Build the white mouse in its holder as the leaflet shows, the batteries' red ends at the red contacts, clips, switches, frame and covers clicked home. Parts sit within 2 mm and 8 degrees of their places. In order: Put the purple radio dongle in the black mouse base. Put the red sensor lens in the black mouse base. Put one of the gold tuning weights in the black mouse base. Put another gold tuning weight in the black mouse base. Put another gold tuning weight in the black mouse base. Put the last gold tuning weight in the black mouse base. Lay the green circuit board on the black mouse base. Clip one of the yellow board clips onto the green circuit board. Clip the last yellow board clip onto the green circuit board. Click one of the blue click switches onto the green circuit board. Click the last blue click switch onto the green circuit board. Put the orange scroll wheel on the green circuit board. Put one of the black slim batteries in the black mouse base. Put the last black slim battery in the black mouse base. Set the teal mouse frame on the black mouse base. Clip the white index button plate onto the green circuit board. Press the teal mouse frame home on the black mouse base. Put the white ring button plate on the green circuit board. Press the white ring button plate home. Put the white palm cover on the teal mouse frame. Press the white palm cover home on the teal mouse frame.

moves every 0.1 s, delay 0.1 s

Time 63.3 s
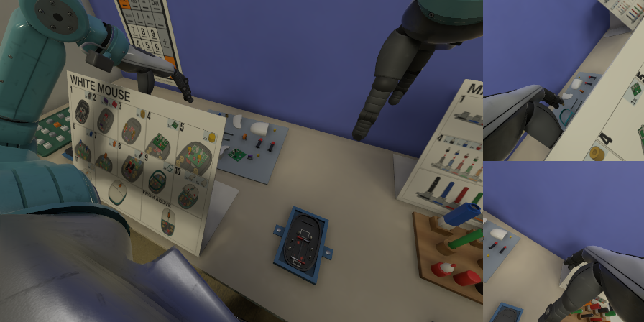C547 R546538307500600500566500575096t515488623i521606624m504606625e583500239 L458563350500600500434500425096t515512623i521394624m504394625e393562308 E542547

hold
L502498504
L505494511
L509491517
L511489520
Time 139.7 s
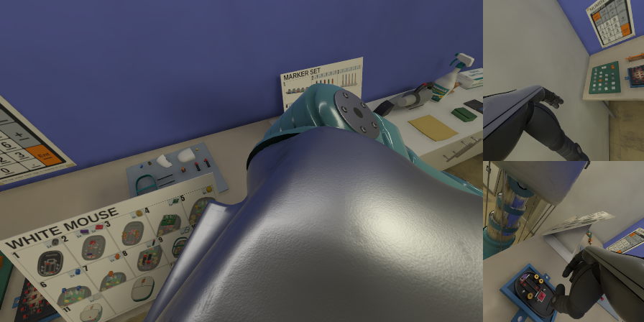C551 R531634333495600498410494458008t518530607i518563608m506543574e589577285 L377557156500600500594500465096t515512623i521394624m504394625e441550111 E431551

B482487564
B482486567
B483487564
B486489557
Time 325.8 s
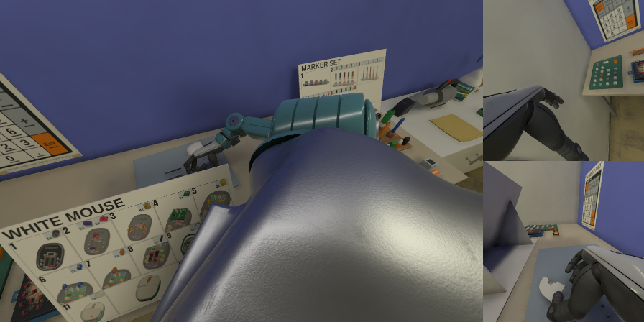C551 R466641343486572432401492512027t516518607i516576608m506543574e552590338 L380556155500600500594500465096t515512623i521394624m504394625e443555111 E431551

R505502499492513502500
R505501499494510502500
R502501500497506501500
R500500500
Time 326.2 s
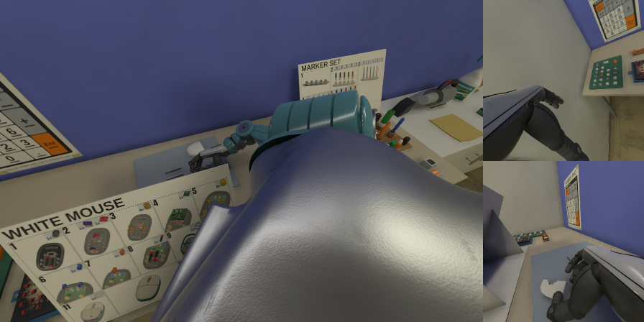C551 R467642343472564429405491530027t516518607i516576608m506543574e558592331 L380556155500600500594500465096t515512623i521394624m504394625e443555111 E431551

R500500500
hold
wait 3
R499506497
R498511495
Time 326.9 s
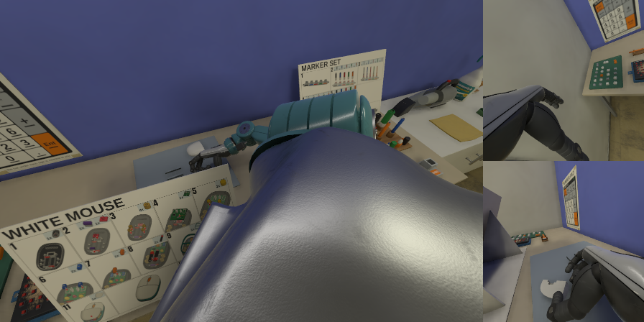C551 R467642343471564429405491531027t516518607i516576608m506543574e558592330 L380556155500600500594500465096t515512623i521394624m504394625e443555111 E431551

R498512495
R499511496
R499509498
R500507499
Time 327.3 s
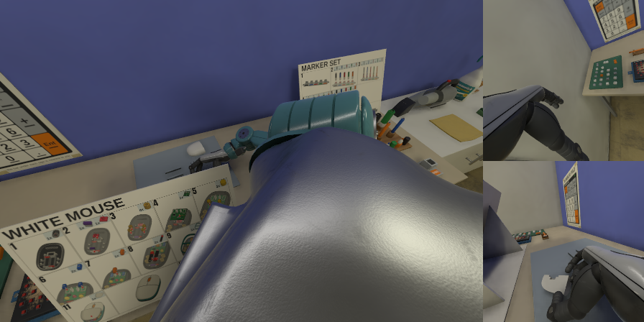C551 R467646341471564429405491531027t516518607i516576608m506543574e556595329 L380556155500600500594500465096t515512623i521394624m504394625e443555111 E431551

R500505500
R500502500
hold
Rt499500500
Rt498499500
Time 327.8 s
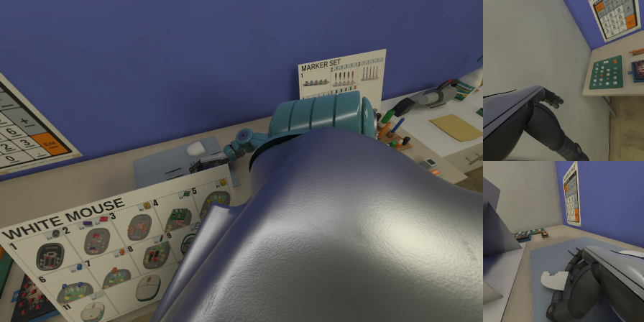C551 R467648341471564429405492531027t517518607i516576608m506543574e556596328 L380556155500600500594500465096t515512623i521394624m504394625e443555111 E431551

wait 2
Rt500505500i501495500
hold
Ri501495500
Ri500495500
Ri500495500
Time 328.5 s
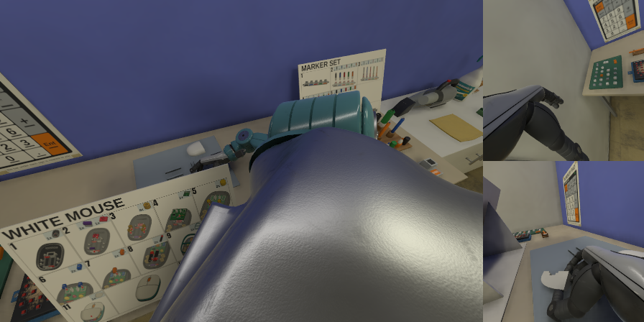C551 R467648341471564429405492531022t517520607i517572608m506543574e556596328 L380556155500600500594500465096t515512623i521394624m504394625e443555111 E431551

Rt499502500i500497500
Rt499500499i500499499
Rt499502499i501497498m500500497
hold
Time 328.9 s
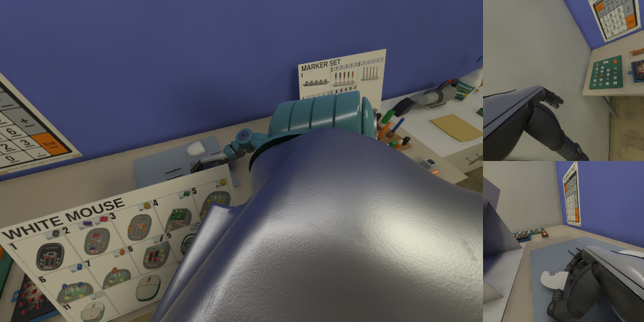C551 R467648341471564429405492531020t517521607i517569608m506543574e556596328 L380556155500600500594500465096t515512623i521394624m504394625e443555111 E431551

Rt499504499i500495499m500500497
Rm500500497
Rm500500497
Ri501495498m500500497
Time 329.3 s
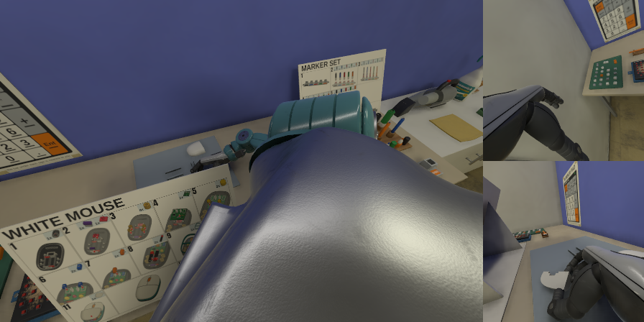C551 R467648341471564429405492531019t517522606i517569608m506543571e556596328 L380556155500600500594500465096t515512623i521394624m504394625e443555111 E431551

R500500500m500500497
R500498500500499500500
R499496500501498500500t499501500i501495498m500500497
R499495500503498500500t499500500i500496498m500501499
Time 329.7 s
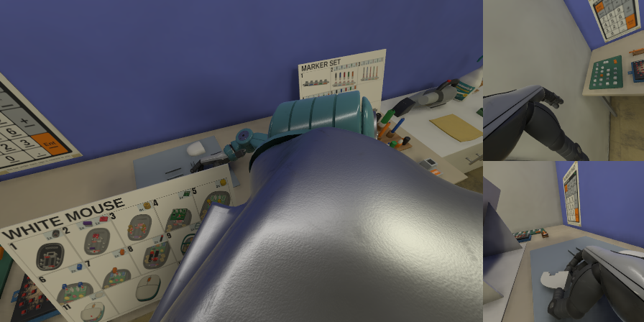C551 R467648341472564429405492530018t517523606i517569608m506543567e556595328 L380556155500600500594500465096t515512623i521394624m504394625e443555111 E431551

R499495500504497499500m500501500
R499495500505496498500i501496498m500500502e501492510
R498495500507494498500e501491512
R498495500509493498500e500491511
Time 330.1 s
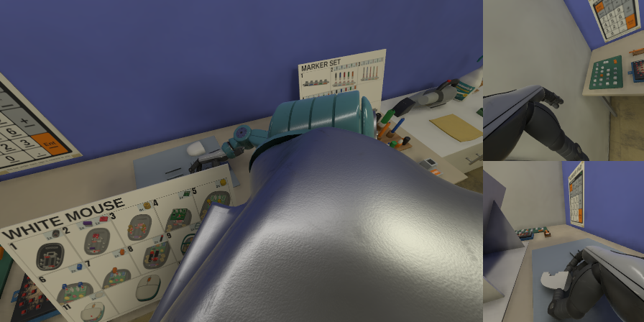C551 R466646341476569431404491525019t517522607i517569608m506544566e556593331 L380556155500600500594500465096t515512623i521394624m504394625e443555111 E431551

R498494500510491498500e499490512
R497494500512490498500
R497494500514489499500
R496494500515488500500
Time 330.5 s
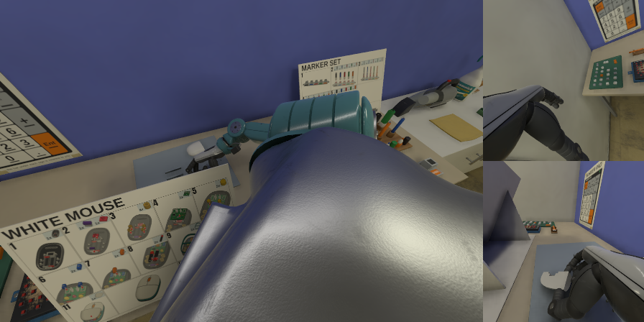C551 R466644341486579440401491512019t517522607i517569608m506544567e556589336 L380556155500600500594500465096t515512623i521394624m504394625e443555111 E431551

R497494499515488500500
R497493499515488500500
R497493500515488501500
R496494500515488502500
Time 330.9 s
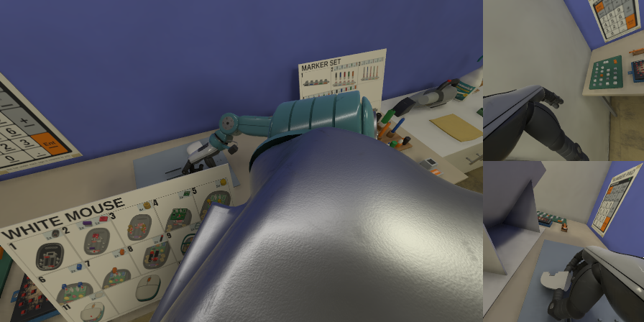C551 R465642342495591458401491492019t517522607i517569608m506544567e555584341 L380556155500600500594500465096t515512623i521394624m504394625e443555111 E431551

R497495499515488503500
R497495499514488504500
R498495499514488504500
R498495499514488505500
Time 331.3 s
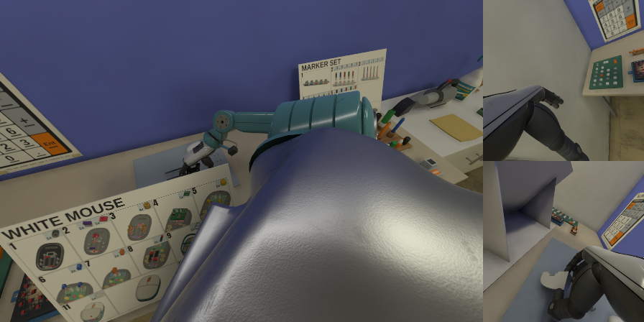C551 R464640342497598478404491472019t517522607i517569608m506544567e555581344 L380556155500600500594500465096t515512623i521394624m504394625e444555111 E431551

R498495499514488506500
R498496499514488506500
R498496499513488507500
R498497499513488508500
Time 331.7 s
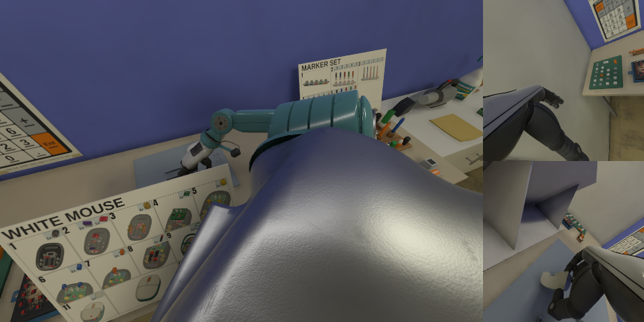C551 R463638343491600499412491454019t517522607i517569608m506544567e556579345 L380556155500600500594500465096t515512623i521394624m504394625e443555111 E431551

R498497499513488509500
R498497500512488509500
R498498500511488509500
R498498499511488510500
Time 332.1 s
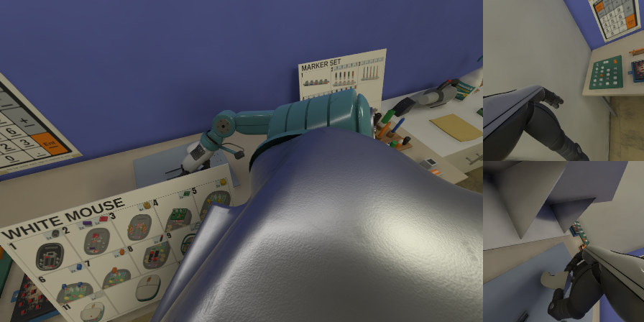C551 R461636343477596514423491437019t517522607i517569608m506544567e558578343 L380556155500600500594500465096t515512623i521394624m504394625e443555111 E431551

R499499499511488511500
R499499500510488512500
R499500500509488512500
R499500501509488512500
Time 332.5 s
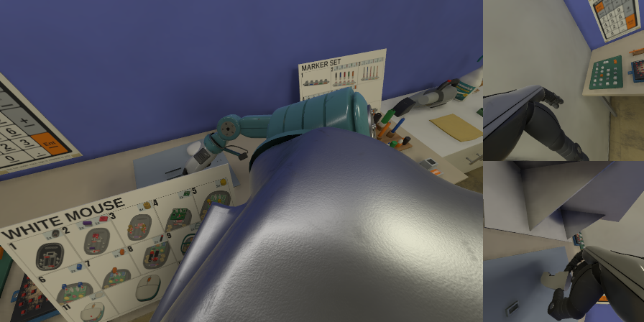C551 R460635343458588523437491423019t517522607i517569608m506544567e561580340 L380556155500600500594500465096t515512623i521394624m504394625e443555111 E431551

R499500500509488512500
R499501500508488513500
R499501500507488514500
R499502501506488514500
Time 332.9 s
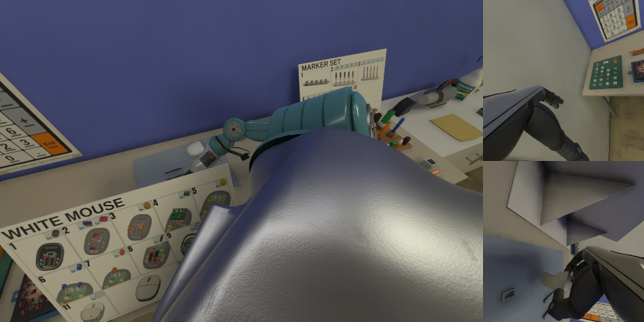C551 R459635343439575524454491412019t517522607i517569608m506544567e563584335 L380556155500600500594500465096t515512623i521394624m504394625e443555111 E431551

R499502501506488513500
R498501501505490512500
R499502500504492510500
R499503500503493508500
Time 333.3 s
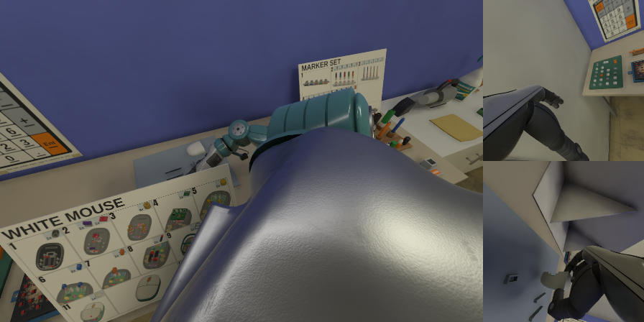C551 R457635343422560518471491405019t517522607i517569608m506544567e562591329 L380556155500600500594500465096t515512623i521394624m504394625e443555111 E431551

R499503500502494506500
R499502501501496505500
R500503500500498503500
R500502500500499501500
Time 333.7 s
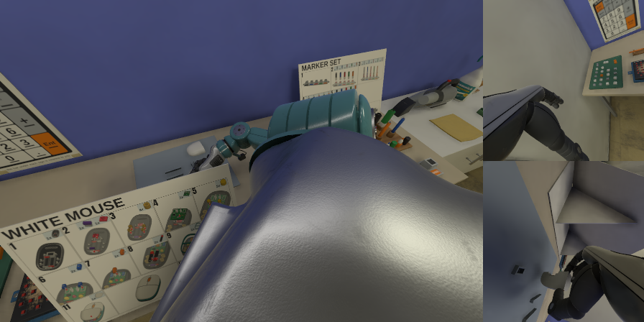C551 R457635343415551513480491402019t517522607i517569608m506544567e559594327 L380556155500600500594500465096t515512623i521394624m504394625e444555111 E431551

R500501500
R500501500500499500500
hold
hold
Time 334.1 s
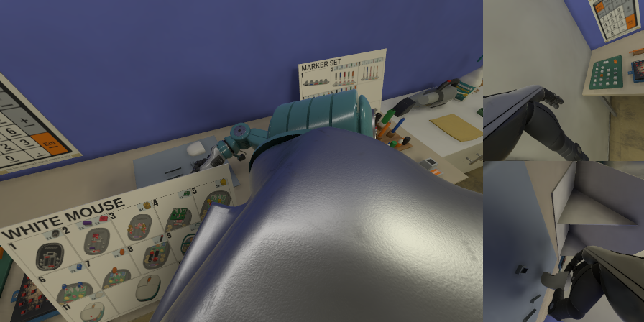C551 R457636343414550511482491402019t517522607i517569608m506544567e559595327 L380556155500600500594500465096t515512623i521394624m504394625e444555111 E431551

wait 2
R500501500
R500503500
R501503501
R502503501
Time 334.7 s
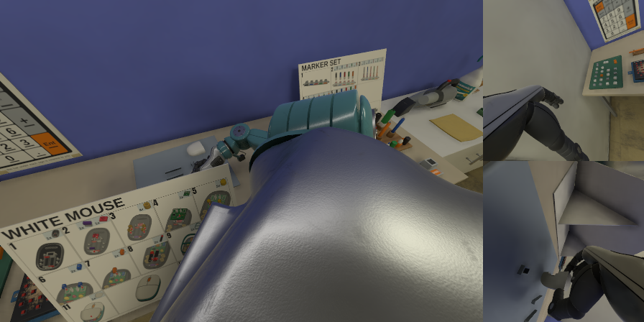C551 R457637343414550511482491402019t517522607i517569608m506544567e558595327 L380556155500600500594500465096t515512623i521394624m504394625e444555111 E431551

R503503501
R504503502
R504504503
R505505503
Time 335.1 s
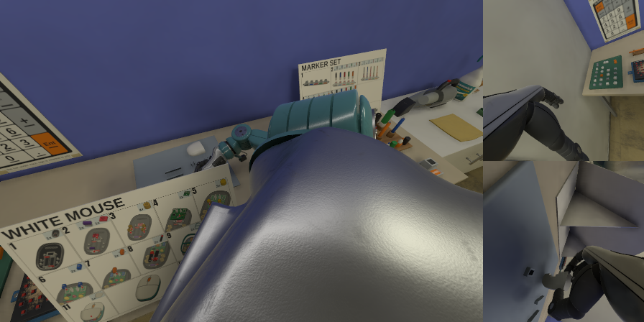C551 R458638344414550511482491402019t517522607i517569608m506544567e558595326 L380556155500600500594500465096t515512623i521394624m504394625e443555111 E431551

R505505502
R504505502t501501499i500497499m500500501
R503505502
R503504502
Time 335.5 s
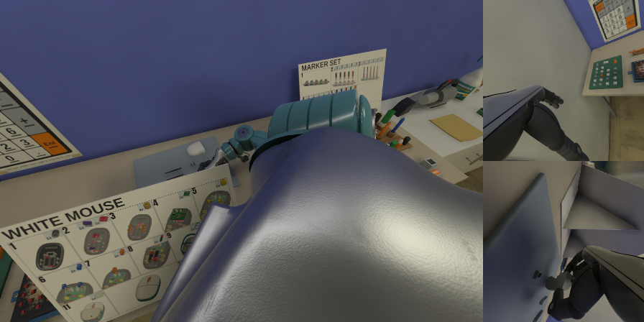C551 R460640345414550511482491402019t518522607i517568608m506544568e559596325 L380556155500600500594500465096t515512623i521394624m504394625e443555111 E431551

hold
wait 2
Ri500499500
Rt500500501i500499500
Rt500499500i500501500
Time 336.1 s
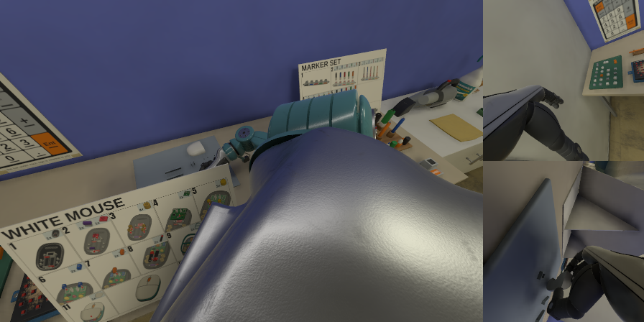C551 R461641345414550511482491402019t518522606i517568608m506544568e559596325 L380556155500600500594500465096t515512623i521394624m504394625e443555111 E431551

Rt500498500i500502500
Rt500497500i500503500
Rt499497500i499503500
Rt499497500i499505500m500500502
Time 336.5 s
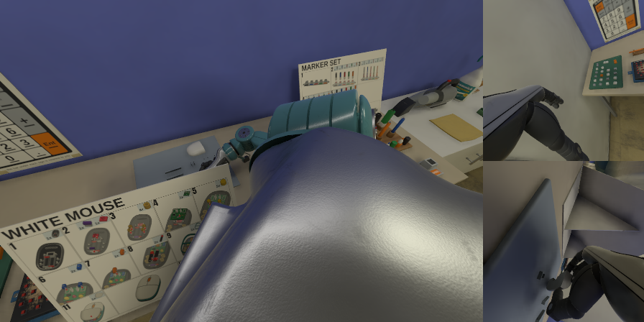C551 R461641345414550511482491402022t518520606i517570608m506544568e559596325 L380556155500600500594500465096t515512623i521394624m504394625e443555111 E431551

Rt499499500m500500504
Rt499500500m500500504
Rm500500503
Rm500500502
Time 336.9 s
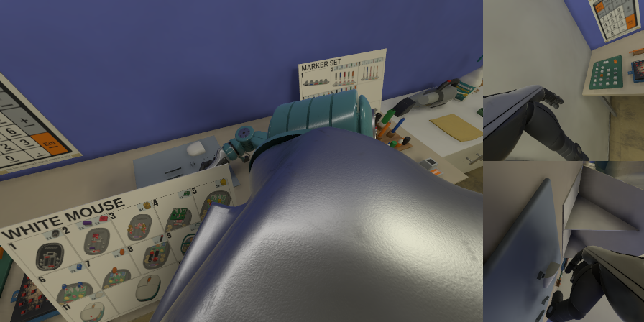C551 R461641345414550511482491402026t517518607i516575608m506544572e559596325 L380556155500600500594500465096t515512623i521394624m504394625e444555111 E431551

hold
Rm500500501
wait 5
R500493499500502499500t500503500i500498500
R500488499499505497500i501497499m500500499
R501490498498510493500t500502500i500498500m500500501e514488502
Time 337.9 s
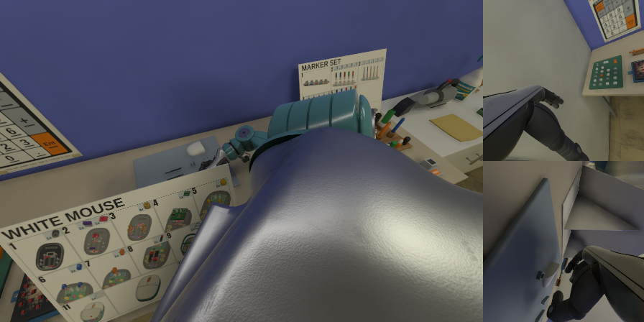C551 R461640345414550512481491402026t517519607i516575608m506544574e560595325 L380556155500600500594500465096t515512623i521394624m504394625e444555111 E431551

R501496497496514490500t500499500i500499500
R500499496495516488500t500502499i500497499m500500499
R500500496494516488500t500502500i500498500m500501500
R500500497493516489500t500501500i500498500m500500499
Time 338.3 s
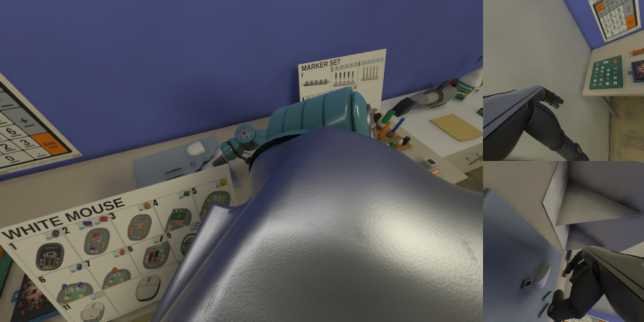C551 R461638344426562524462490408023t517520606i517572608m506544574e565590326 L380556155500600500594500465096t515512623i521394624m504394625e443555111 E431551

R500499497493516490500t500501500m500500501
R500499497492516491500i500498500m500499500
R500499498491516491500i500501500
R500500498491516491500i500501500
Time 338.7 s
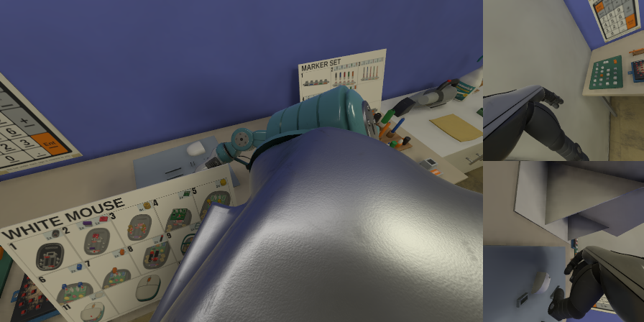C551 R462638344443576533440489421020t516523606i517570608m506544574e568584331 L380556155500600500594500465096t515512623i521394624m504394625e443555111 E431551

R500500498490516492500
R500499498489517492500
R500499498489517493500
R500500499489516494500
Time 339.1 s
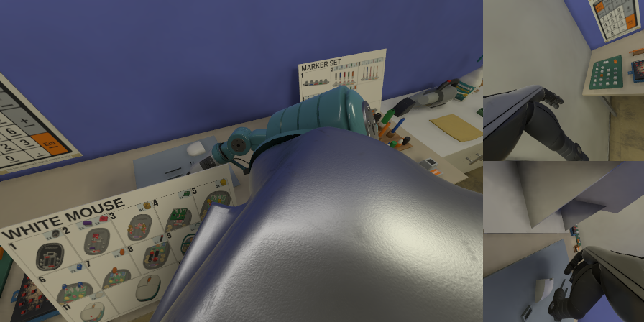C551 R463638343462586532421488439019t516523606i517571608m506543574e567585330 L380556155500600500594500465096t515512623i521394624m504394625e443555111 E431551

R501501499488516494500
R501501499488516495500
R501500499488516496500e494516484
R501500499488516497500
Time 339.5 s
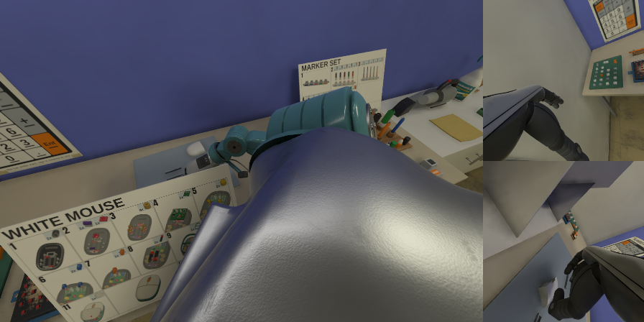C551 R464639342476594524408487462019t516523606i517571608m506543574e565591325 L380556155500600500594500465096t515512623i521394624m504394625e443555111 E431551

R501501499488516497500
R501501500487516498500
R501500500488516499500
R502501500490514500500
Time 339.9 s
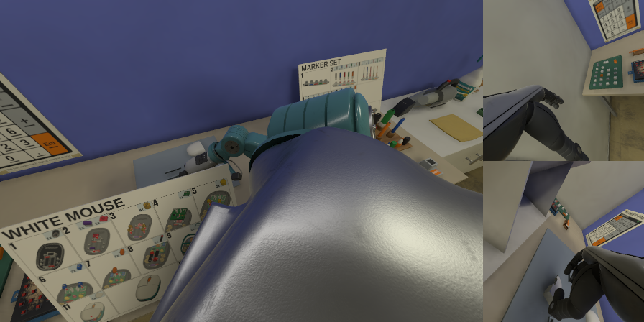C551 R464639341485598511402486488019t516523606i517571608m506543574e563597319 L380556155500600500594500465096t515512623i521394624m504394625e443555111 E431551

R501501499491511500500
R501500500495506500500
hold
hold
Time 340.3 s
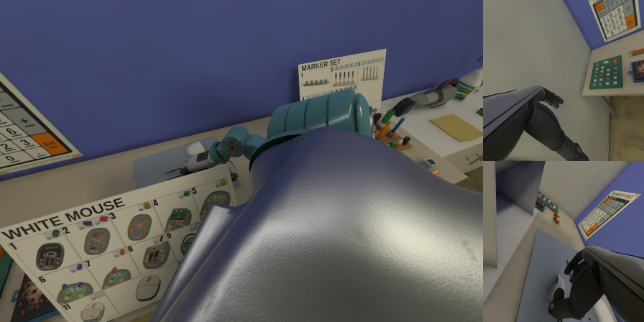C551 R465639341486599501401486506019t516523606i517571608m506543574e562600315 L380556155500600500594500465096t515512623i521394624m504394625e443555111 E431551

R500500500500500500500
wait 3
R500506500500501500500
R500512500500502500500
R501513500500502500500
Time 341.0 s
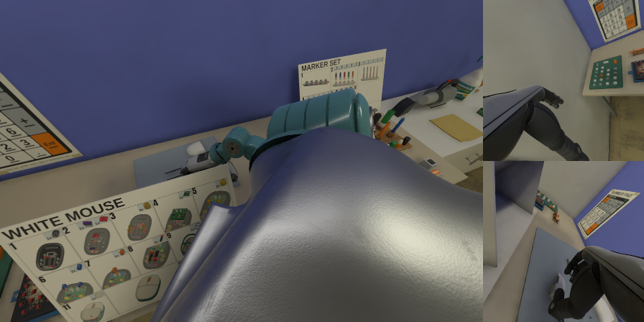C551 R465641341486599501401486507019t516523606i517571608m506543574e562600314 L380556155500600500594500465096t515512623i521394624m504394625e443555111 E431551

R500511500
R500511500
R500510500
hold
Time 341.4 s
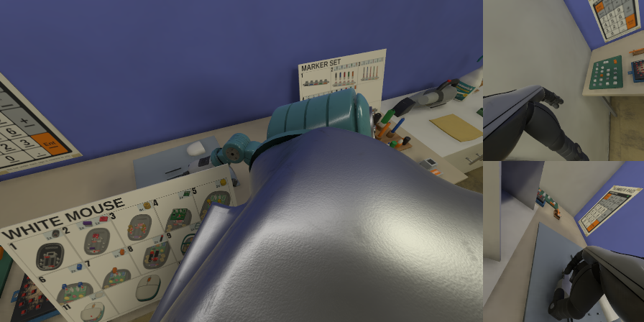C551 R465646341486599501401486508019t516523606i517571608m506543574e561601312 L380556155500600500594500465096t515512623i521394624m504394625e443555111 E431551

R500502500
hold
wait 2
Rt501505500i501495500
hold
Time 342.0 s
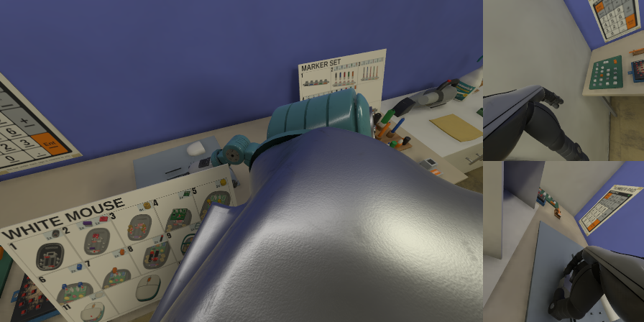C551 R465647341486599501401486508019t516523606i517571608m506543574e561601312 L380556155500600500594500465096t515512623i521394624m504394625e443555111 E431551

Ri501495500
Ri500495500
Ri500495500
Rt500501500i500495500
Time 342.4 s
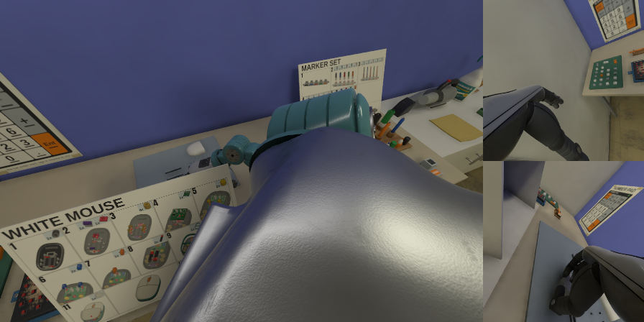C551 R465647341486599501401486508011t517528606i518564608m506543574e561601312 L380556155500600500594500465096t515512623i521394624m504394625e443555111 E431551

Rt500503500i500499500
Rt500501500i500499499
Rt500502499i501497498m500501498
Rt500503499i501496498m500500497
Rt500504498i501495498m500500497
Rm500500497
Rm500500497
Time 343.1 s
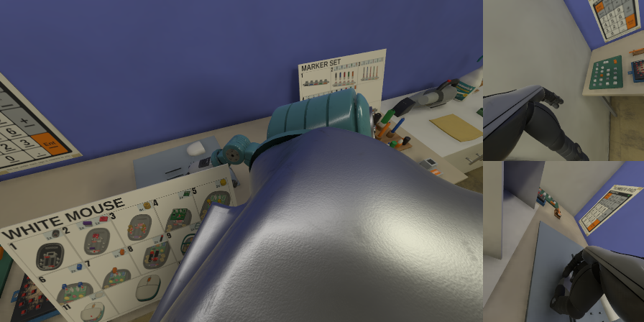C551 R465647341486599501401486508009t517529607i518563608m506543571e561601312 L380556155500600500594500465096t515512623i521394624m504394625e443555111 E431551

Rt500502499m500500497
Rt500501499i500496499m500500497
R500498501i500497499m500501498e502496503 L500497500
R500491501e506484512 L501490500e501491500
R500482500m500500501e508471519 L501482500e502482499
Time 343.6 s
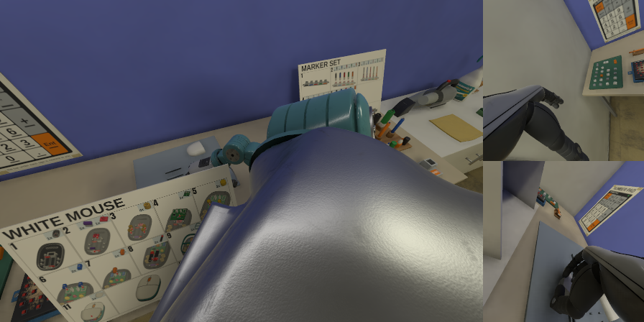C551 R465647341486599501401486508010t518529607i518563608m506544566e561601313 L380556155500600500594500465096t515512623i521394624m504394625e443555111 E431551

R500476500e508465521 L501477500e503474498
R500475500e507465519 L500476500e504471497
R500478500e505466517 L499478500e503474498
R500484500e503468515 L499484500e503481499
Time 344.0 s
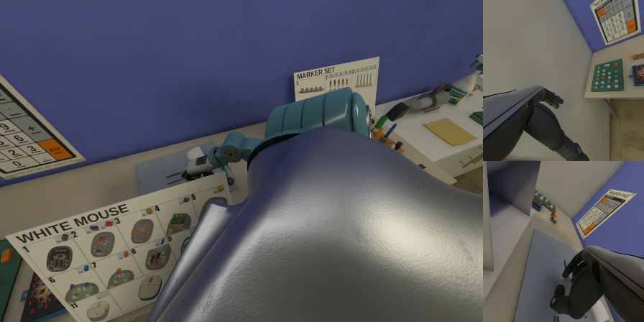C551 R463645342486599501401486508010t518529607i518563608m506544567e562597322 L377555156500600500594500465096t515512623i521394624m504394625e442553111 E431551

R500493500e502478514
Re501490509
L499500501
hold
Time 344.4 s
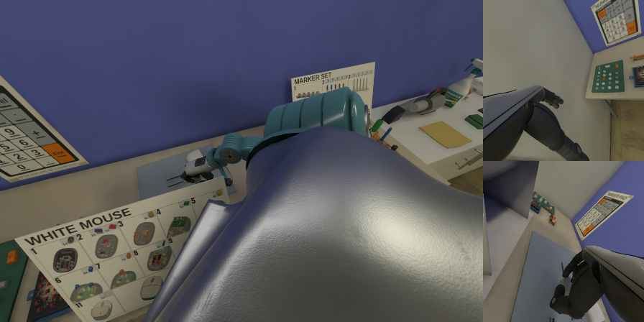C551 R462647342486599501401486508010t518529607i518563608m506544567e562592328 L376557157500600500594500465096t515512623i521394624m504394625e442553111 E431551

hold
R510499499500503500500
R521498497500506500500
R534496494500509500500i501496499
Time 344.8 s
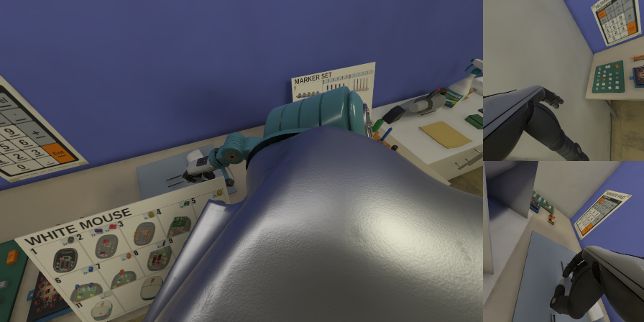C551 R465647342486599501402486511010t518529607i518563608m506544568e563591326 L376556157500600500594500465096t515512623i521394624m504394625e442552111 E431551

R544495492500512500500m500500499
R552496491500516500500t500502499
R556497491500518500500i501495498
R557497491500521500500t500503498m500501498
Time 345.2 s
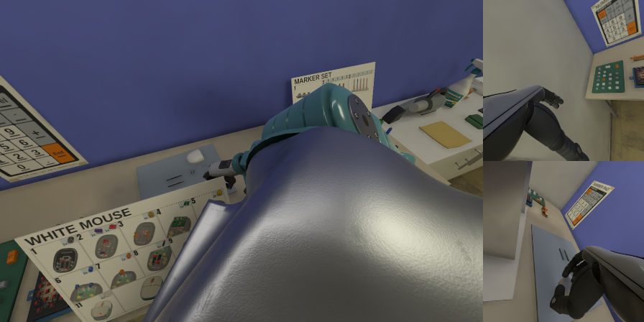C551 R484645339486599504406486530010t518529607i518563609m506544567e578587310 L376556157500600500594500465096t515512623i521394624m504394625e442552111 E431551

R557499491499524499500
R557502491499527499500m500501498
R557503491500530500500m500500498
R557505491500533500500m500500498e487484423
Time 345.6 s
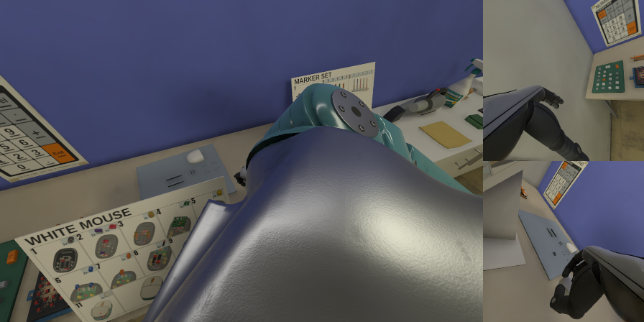C551 R509645335489599507423487563010t518529607i518563609m506545565e587578280 L376556157500600500594500465096t515512623i521394624m504394625e442552111 E431551

R555506491500534499500e480486434
R548507492500531499500e477491448
R538508494500525500500e478496461
R522512496500515500500e486502482
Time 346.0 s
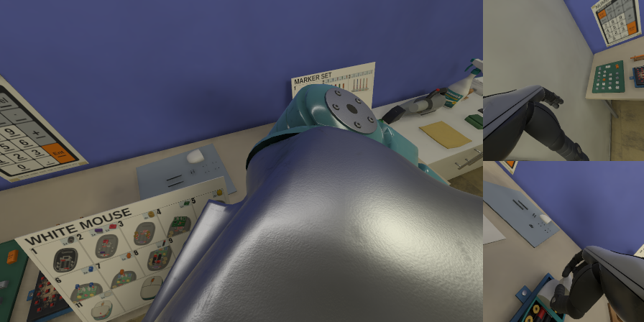C551 R531647332493599512460487591010t518529607i518563609m506545563e580571252 L376556157500600500594500465096t515512623i521394624m504394625e442552111 E431551

R508515498e495505497 L500500500
R501510500t500501499i500496498m500500501e499505502
Rm500500503e500502501
R500500500
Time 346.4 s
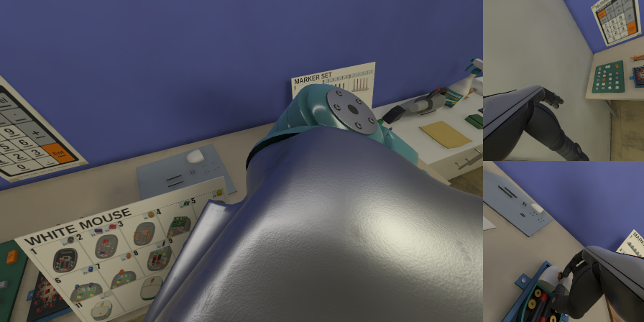C551 R535651331494599512468487594010t518529607i518563609m506545563e577572248 L376556157500600500594500465096t515512623i521394624m504394625e442552111 E431551

R500500500m500499503
hold
hold
hold
R500501500500498500500
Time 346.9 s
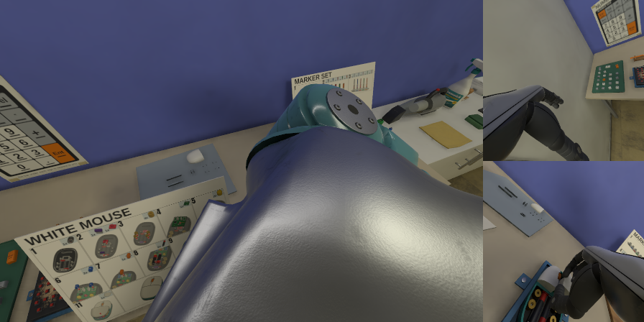C551 R535652331494599512468487594010t518529607i518563609m506544567e577572248 L376556157500600500594500465096t515512623i521394624m504394625e442552111 E431551

R501502501500495499500
R501504501
R500505500
R499505500e502501503
